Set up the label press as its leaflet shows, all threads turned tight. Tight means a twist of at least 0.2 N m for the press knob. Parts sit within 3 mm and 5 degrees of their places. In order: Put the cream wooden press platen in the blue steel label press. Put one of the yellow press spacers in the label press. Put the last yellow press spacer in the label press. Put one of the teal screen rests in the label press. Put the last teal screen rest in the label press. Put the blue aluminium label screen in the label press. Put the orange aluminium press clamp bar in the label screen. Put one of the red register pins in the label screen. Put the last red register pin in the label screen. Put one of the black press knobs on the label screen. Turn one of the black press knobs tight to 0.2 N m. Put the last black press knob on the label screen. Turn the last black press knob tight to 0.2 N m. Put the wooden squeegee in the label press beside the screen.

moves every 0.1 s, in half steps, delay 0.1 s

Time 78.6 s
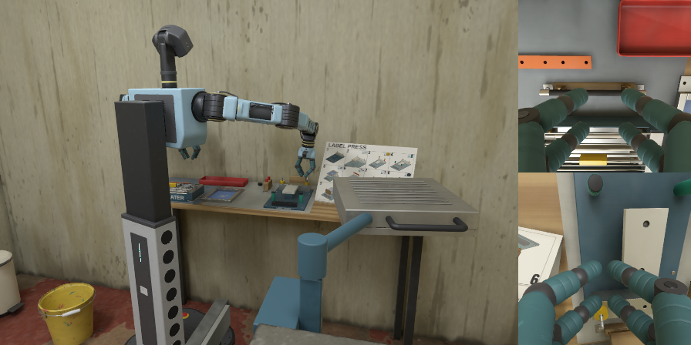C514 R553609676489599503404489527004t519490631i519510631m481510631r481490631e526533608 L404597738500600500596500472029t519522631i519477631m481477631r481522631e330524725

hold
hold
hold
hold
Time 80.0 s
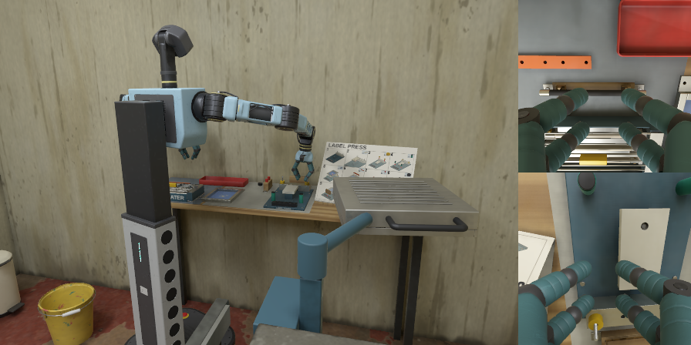C514 R548612677491600503404491527025t519479631i519520631m481520631r481480631e526534608 L404597738500600500596500472029t519522631i519477631m481477631r481522631e330524725

R368502517
R362504518500500496500
R360504517
R360504517498500497500
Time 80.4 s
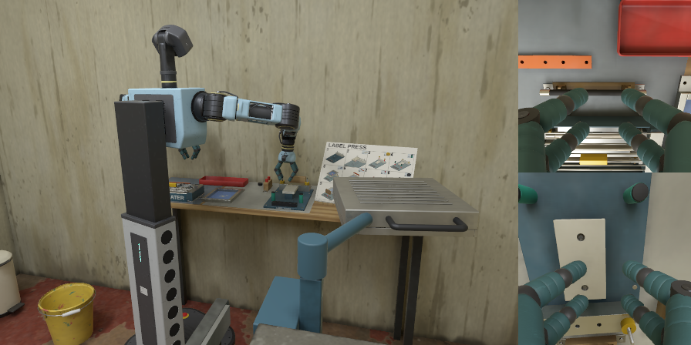C514 R528613680494600502404494528031t519476631i519524631m481524631r481476631e526532606 L403597738500600500596500472029t519522631i519477631m481477631r481522631e330523725

R360506517
R360506517498498497500
R360504517
R360504517500500496500e478512566
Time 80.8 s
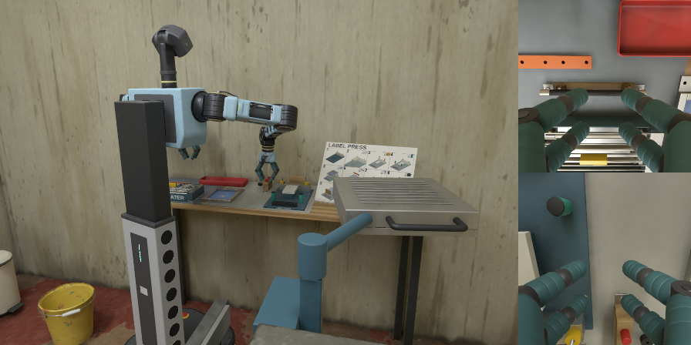C514 R505614683496600501404496527032t519476631i519524631m481524631r481476631e525534611 L403597738500600500596500472029t519522631i519477631m481477631r481522631e330523725

R361504519e472514574
R362506518498500497500e467514578
R370516516
R385530514499500498500
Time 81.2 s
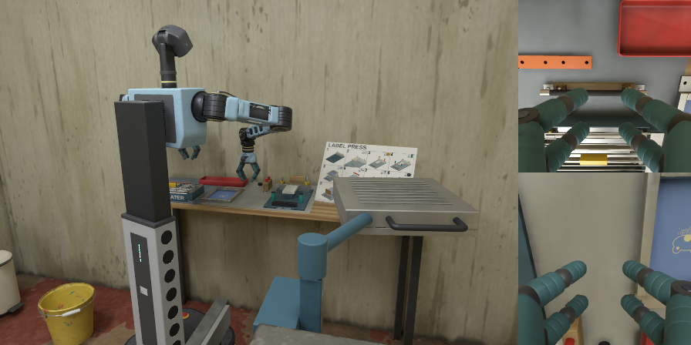C514 R482615686499600500404499527032t519476631i519524631m481524631r481476631e521536622 L403597738500600500596500472029t519522631i519477631m481477631r481522631e330524725

R421546507501500497500
R457552502
R486540499
hold
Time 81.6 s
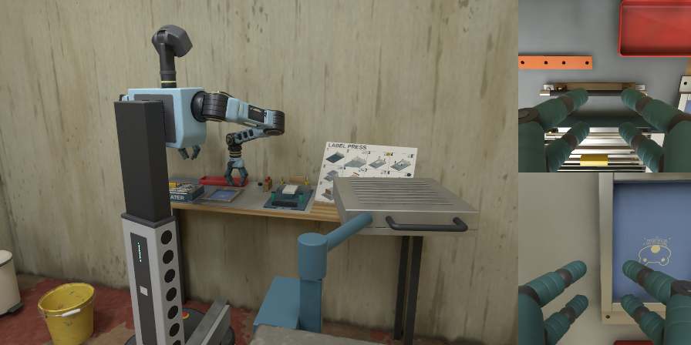C514 R469623688501600500404501528032t519476631i519524631m481524631r481476631e514542632 L403597739500600500596500472029t519522631i519477631m481477631r481522631e330523725

hold
hold
hold
hold
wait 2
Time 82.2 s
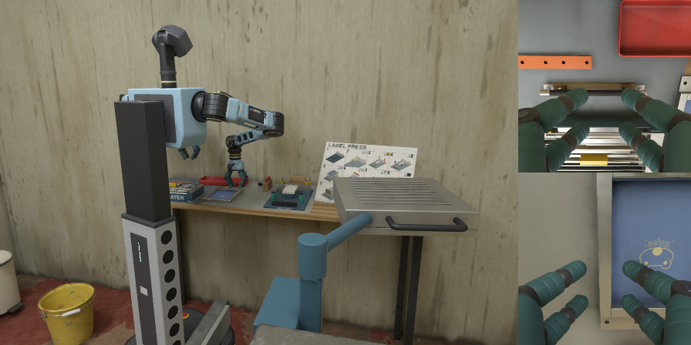C514 R469624688500600500404500527032t519476631i519524631m481524631r481476631e514542632 L403597739500600500596500472029t519522631i519477631m481477631r481522631e330523725

R502500496
hold
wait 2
R497514495
R497530495
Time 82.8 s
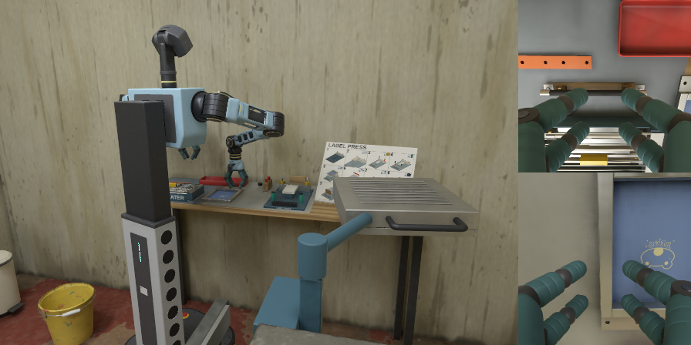C514 R469624688500600500404500527032t519476631i519524631m481524631r481476631e514543632 L403597739500600500596500472029t519522631i519477631m481477631r481522631e330523725

R497542495
R498544497
R498542497
R500538496
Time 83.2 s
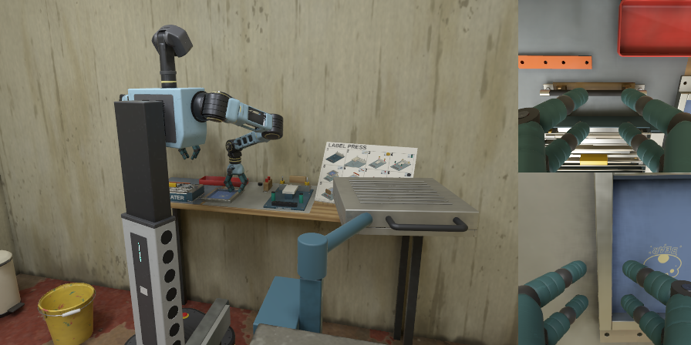C514 R469630688500600500404500527032t519476631i519524631m481524631r481476631e512545632 L403597739500600500596500472029t519522631i519477631m481477631r481522631e330523725

R501526497
hold
hold
hold
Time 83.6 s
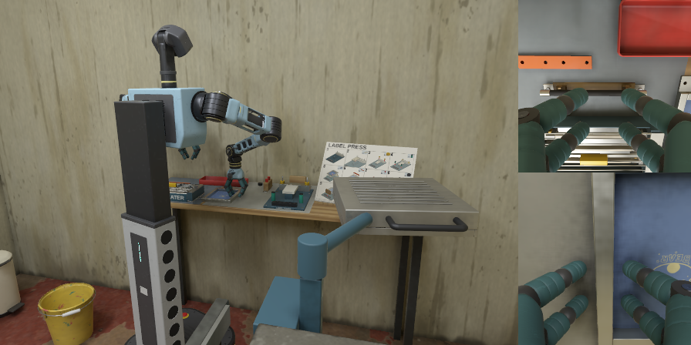C514 R469635688500600500404500527032t519476631i519524631m481524631r481476631e511548633 L403597739500600500596500472029t519522631i519477631m481477631r481522631e330523725

R499504498t500505500i500495500m500495500r500505500
R500506500
Rm500495500
Rt500504500i500495500m500495500r500505500
Rt500504500m500495500r500505500
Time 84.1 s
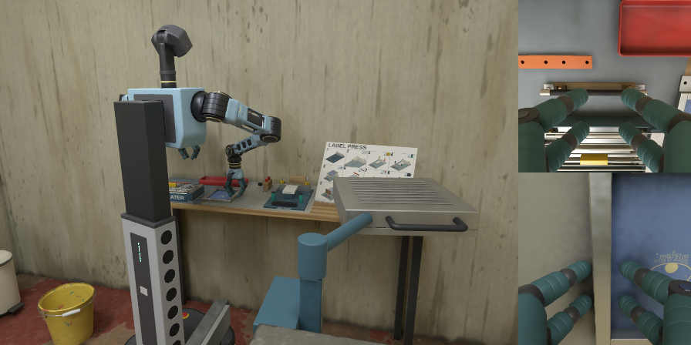C514 R468635688500600500404500527024t519481631i519521631m481520631r481480631e511548633 L403597738500600500596500472029t519522631i519477631m481477631r481522631e330523725

Rt500504500i500495500m500495500
Rt500499500m500495500r500499500
Ri500495500m500495500r500499500
Rm500495500
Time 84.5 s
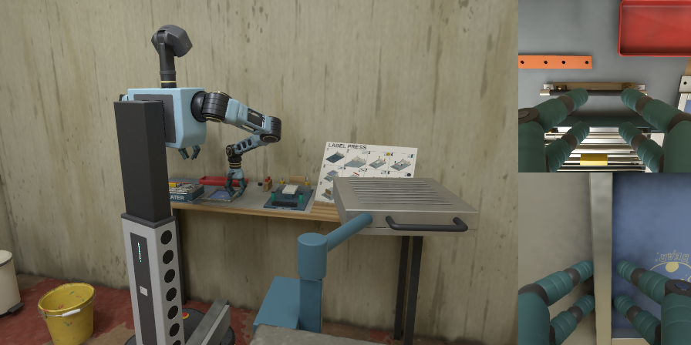C514 R468635688500600500404500527019t519483631i519518631m481516631r481483631e511548633 L403597738500600500596500472029t519522631i519477631m481477631r481522631e330523725

Ri500501500m500495500
R502504496m500495500
R504502495m500495500
R504498495t500507497i500489496m500489495r500512496
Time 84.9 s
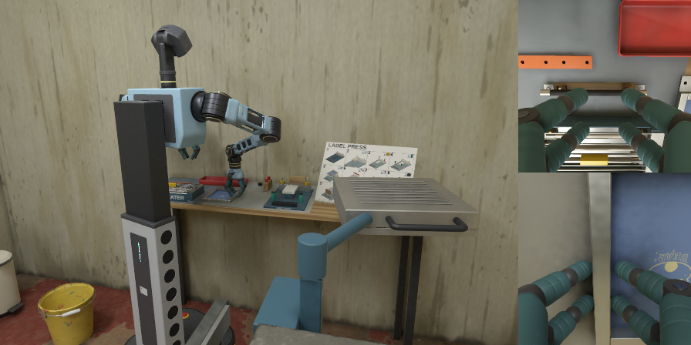C514 R468635688500600501404500527019t519481631i519517631m481513631r481482631e511548633 L403597738500600500596500472029t519522631i519477631m481477631r481522631e330523725

R502492496t500523489i500466481m500467479r500535481
R501486497t500535478i500453461m500454457r500548460
R499480498t500536474i500455455m500452448r500550451
R499476498t500535475r500549452
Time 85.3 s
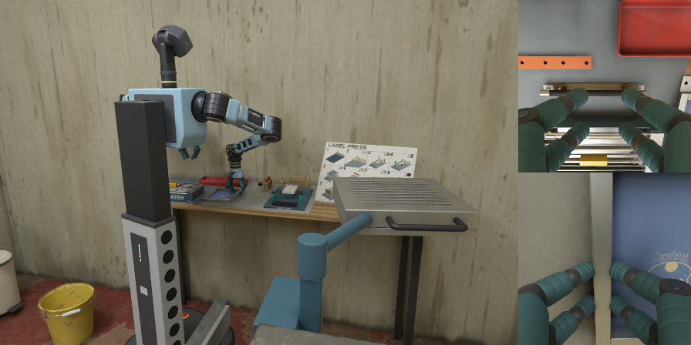C514 R469634688500600500404500527009t519486629i519511629m481510630r481486630e511548633 L403597739500600500596500472029t519522631i519477631m481477631r481522631e330523725

R501476497t500534476r500548453
R501476497i500455455
R501480497499502503500t500533477r500548454e505486501
hold
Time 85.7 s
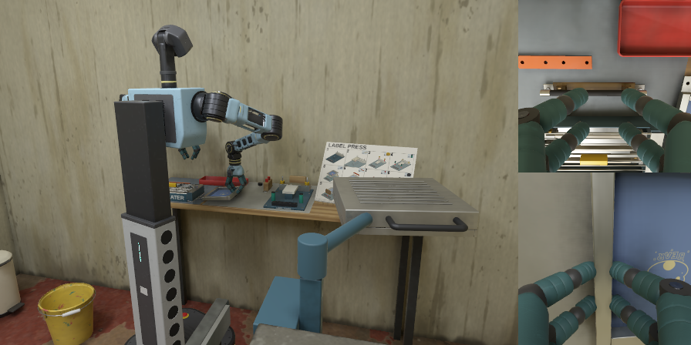C514 R469631688501600500404501527008t519487628i519511629m481511631r481486630e512546632 L403597739500600500596500472029t519522631i519477631m481477631r481522631e330523725

hold
hold
hold
R501472497
R507448496
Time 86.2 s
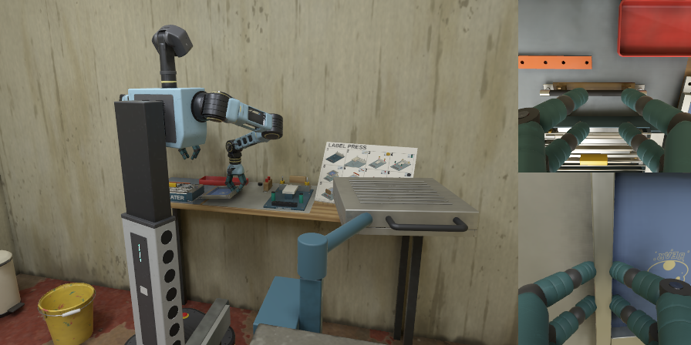C514 R469630688500600500404500528008t519487628i519511629m481511631r481486630e513544633 L403597739500600500596500472029t519522631i519477631m481477631r481522631e330523725

R539432491
R574434487502498503500
R605446482
R622458479503500505500
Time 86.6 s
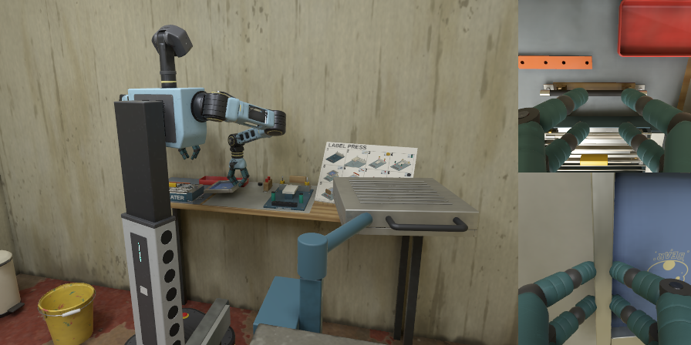C514 R474621687500600500404500528008t519487628i519511629m481511631r481486630e517540629 L403597739500600500596500472029t519522631i519477631m481477631r481522631e330523725

R631464479503500505500
R633470478
R634470479502500503500t499533478i500454454m500452447
R632470480500500504500e518474448
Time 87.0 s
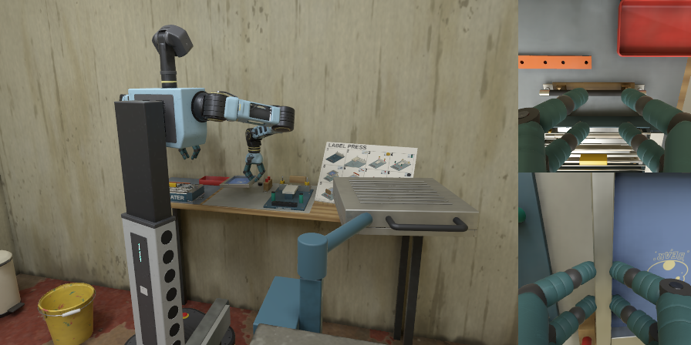C514 R494615684498600501404497527008t519487628i519511629m481511631r481486630e523535616 L403597738500600500596500472029t519522631i519477631m481477631r481522631e330523725

R632470480500500504500e514474457
R631470479502498503500
R633470478502498503500
R633470478502500503500
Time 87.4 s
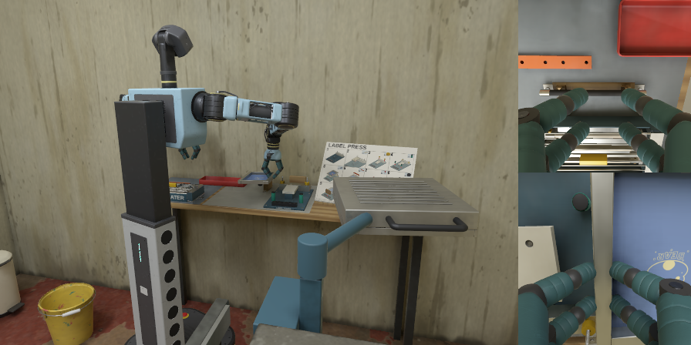C514 R519610681495600502404495527008t518486628i519511629m481511631r481486630e527531606 L403597738500600500596500472029t519522631i519477631m481477631r481522631e330524725

R634470479502500503500
R631472479502500503500
R622488482
R605506482502500503500
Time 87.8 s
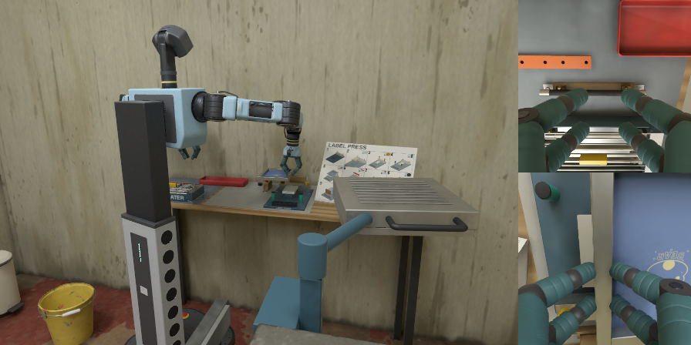C514 R542605678493600503404492526008t518486628i519511629m481511631r481486630e527530605 L404597738500600500596500472029t519522631i519477631m481477631r481522631e330524725

R571530486
R537544492
R510538497t500533479i500454453m500452446
hold
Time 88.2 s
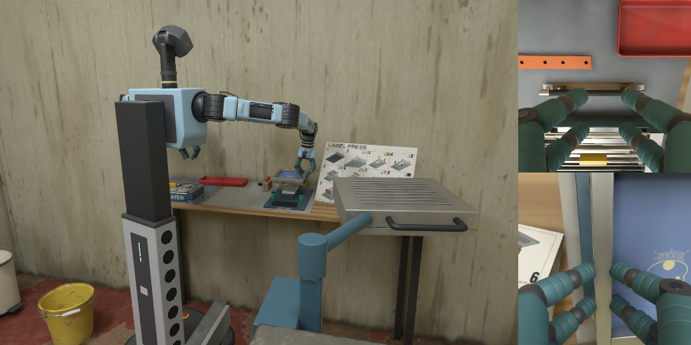C514 R553609676491600503404490526008t518486628i519511629m481511631r481486630e526532608 L404597738500600500596500472029t519522631i519477631m481477631r481522631e330524725

hold
hold
hold
hold
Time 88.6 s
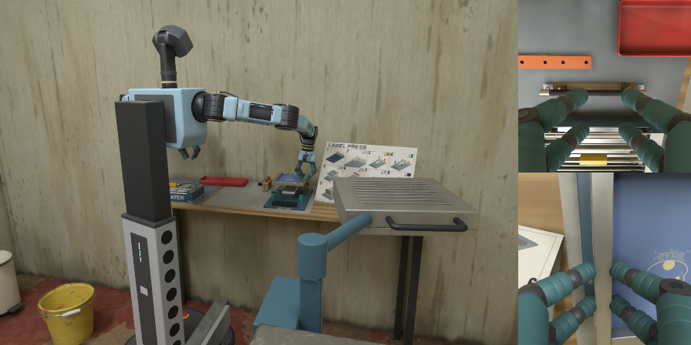C514 R553612676492600503404491526008t518486628i519511629m481511631r481486630e526533609 L403597738500600500596500472029t519522631i519477631m481477631r481522631e330524725

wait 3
R495496499
hold
hold
R499496498
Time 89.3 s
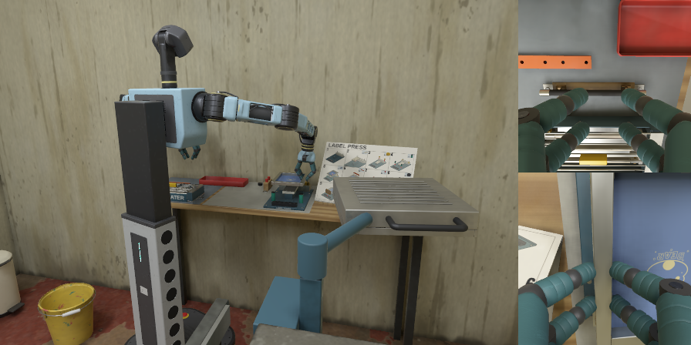C514 R553612677492600503404491526008t518486628i519511629m481511631r481486630e526533609 L404597738500600500596500472029t519522631i519477631m481477631r481522631e330524725

hold
Rt500532480i500454452
R497498499
R497504499
R496510500
R497516499
R497516499
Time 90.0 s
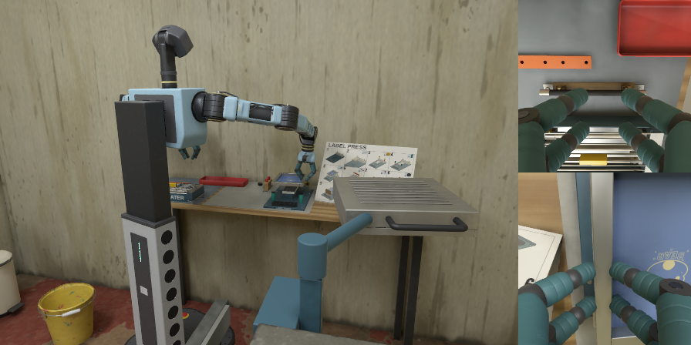C514 R553613677492600503404491526009t518486629i519511629m481511631r481486630e526534609 L404597738500600500596500472029t519522631i519477631m481477631r481522631e330524725

R499512498
R499508498
R496508498
R496508498
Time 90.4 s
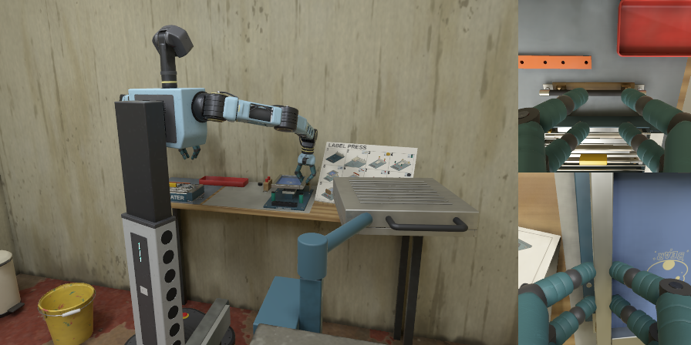C514 R553616677492600503404491527009t518486629i519511629m481511631r481486630e525535610 L404597738500600500596500472029t519522631i519477631m481477631r481522631e330524725

hold
hold
hold
R498500497
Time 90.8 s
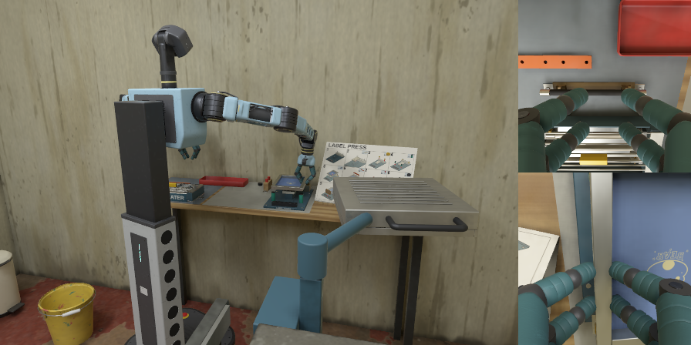C514 R553617677492600504404491526009t518486629i519511629m481511630r481486630e525536610 L403597738500600500596500472029t519522631i519477631m481477631r481522631e330524725

R497500495
hold
R498500492
hold
hold
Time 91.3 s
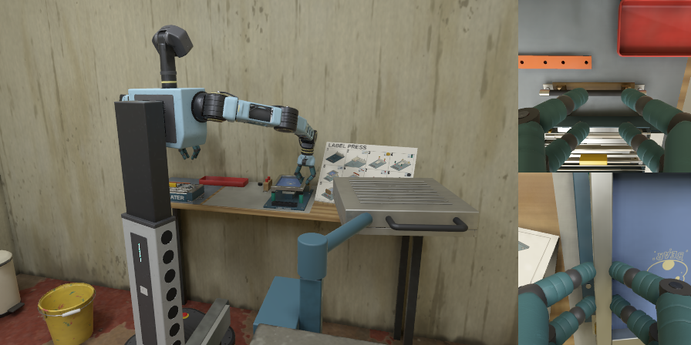C514 R553617676492600504404491526009t518486629i519511629m481511631r481486630e525536609 L403597738500600500596500472029t519522631i519477631m481477631r481522631e330524725

Rt501532481i500455451m500452445
hold
hold
hold
hold
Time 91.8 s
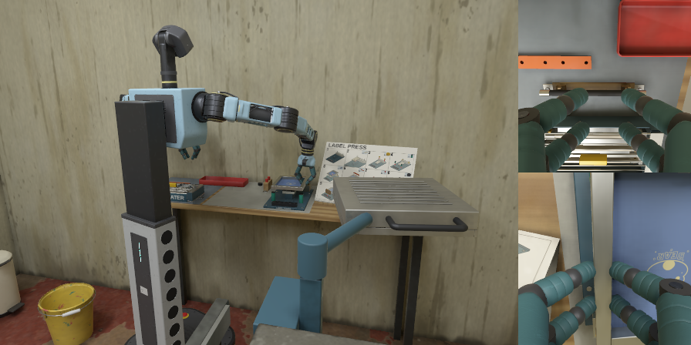C514 R553617676492600503404491527009t519486629i519511629m481511630r481486630e525536610 L404597738500600500596500472029t519522631i519477631m481477631r481522631e330524725

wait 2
R495510496
R495522496
R495526496
R498524497
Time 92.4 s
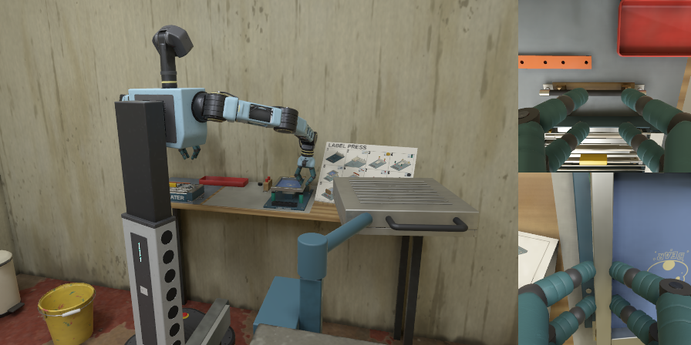C514 R553619676492600503404491527009t519486629i519511629m481511630r481486630e525536610 L403597738500600500596500472029t519522631i519477631m481477631r481522631e330524725

hold
hold
hold
hold
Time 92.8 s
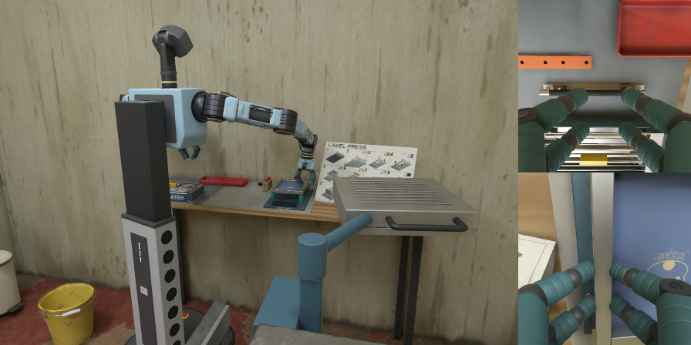C514 R553622676492600503404491527009t519486629i519511629m481511630r481486630e524538611 L403597738500600500596500472029t519522631i519477631m481477631r481522631e330524725

hold
R497500495t500522490i500464472m500461468r500537475 L489506502499518498500t500506500i500495500m500494500r500506500
Rt500505498i500490495m500489495r500510496 L479514508499538498500
Rt500499500i500501500m500501500r500499500 L465526516498564497500i500495500
R498498497 L457534521497584495500m500498500
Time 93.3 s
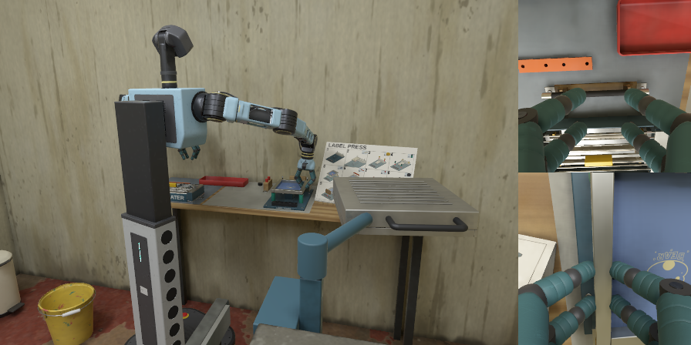C514 R553622676492600503404491527010t519486629i519512629m481511631r481485630e524538611 L402598739501600500593499464036t519527631i519474631m481474631r481526631e329524725

R498480497 L449538523497596495500
R498458497 L447540524497602495500
R498430497 L445540525495604496500
R496414498i500500499m500500499 L443542526494606497500
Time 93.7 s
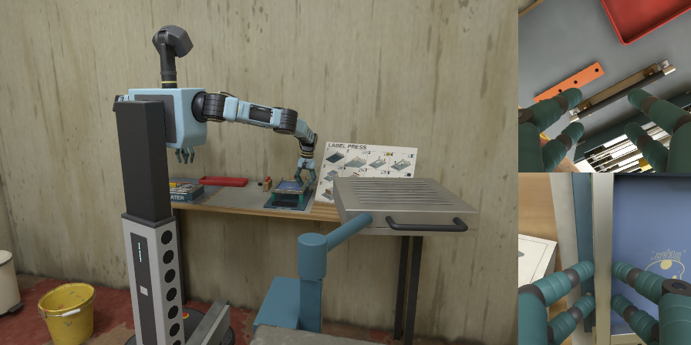C514 R553618676491600503404491527012t519485629i519513629m481513631r481484630e525535609 L394604743503600496559495419040t519528631i519472631m481472631r481528631e323525721

R499418498t500500501i500503501m500505500r500499501 L446542527494606497500
R499432498500500500500t500498502i500504502r500498501 L446544527495604499500
R499458498i500504502m500505501 L451554524495596499500e509504507
Rt499498501i500503501 L460564519496582500500
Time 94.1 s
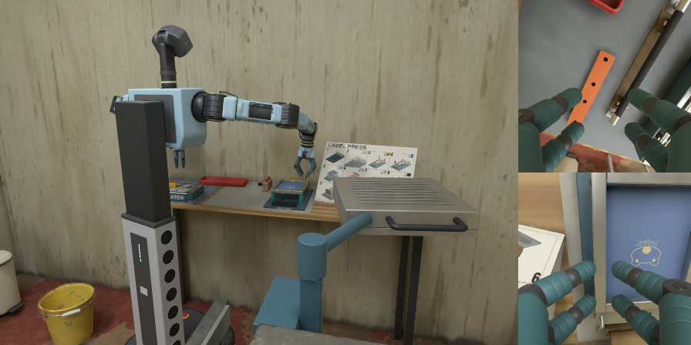C514 R553607676492600503404491527014t519484630i519515630m481515631r481484630e526531607 L386611747501600492510492401040t519528631i519472631m481472631r481528631e322526720

Rr500499500 L472564512498554501500
Ri500502500m500501500 L485558506
R499498498t500499500 L494538501500510500500
L499520498
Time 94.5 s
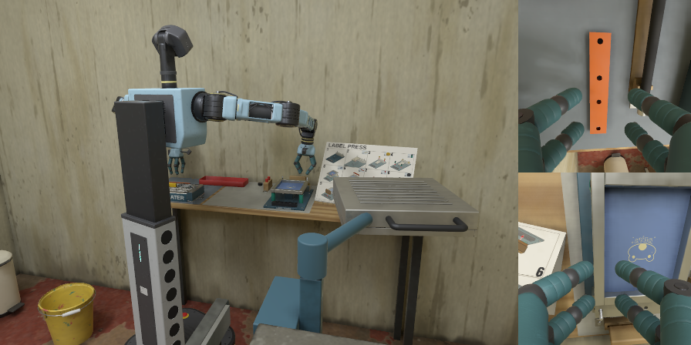C514 R553604676492600503404491526019t518482631i519517631m481518631r481482631e527530606 L381621750497599490474489404040t519528631i519472631m481472631r481528631e325528722

hold
hold
hold
hold
